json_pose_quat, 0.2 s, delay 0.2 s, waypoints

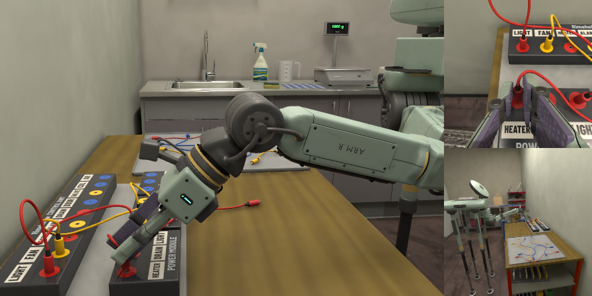R 854 401 82, 71 0 -71, 0 -100 0, 13. Base. Camera 768 894 357, -9 -96 -27, -100 9 0
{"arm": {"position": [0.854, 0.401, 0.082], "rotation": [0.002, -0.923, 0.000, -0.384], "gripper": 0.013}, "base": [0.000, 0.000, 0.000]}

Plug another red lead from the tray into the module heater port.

{"arm": {"position": [0.850, 0.400, 0.081], "rotation": [0.000, -0.925, 0.000, -0.379], "gripper": 0.011}}
